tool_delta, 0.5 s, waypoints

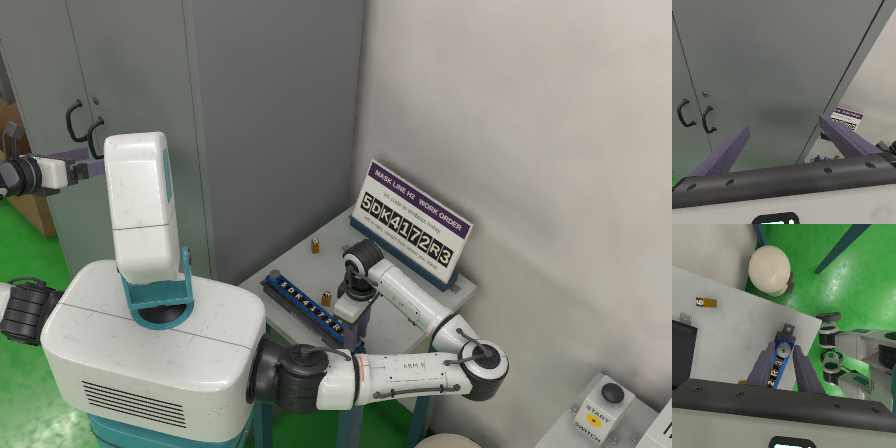R 109 1340 960, 0 100 0, -54 0 -84, 34. L -404 1001 1134, 57 37 73, 81 -34 -47, 128. Base. Camera 1405, 4 72 70, 100 -5 0

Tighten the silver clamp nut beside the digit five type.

R489499478500500475500 B500500500
